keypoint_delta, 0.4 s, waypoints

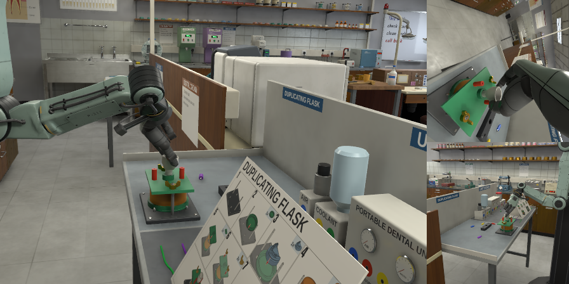R -105 320 1055, 45 87 22, -42 -2 91, 22, tips 20 28 148, 20 84 150, 8 54 77, -13 51 68. Base. Camera 465, 1 25 97, 100 -3 0

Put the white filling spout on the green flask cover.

R486515493511488522523488495t500519496i503481495m500501499r500501500 B500500500
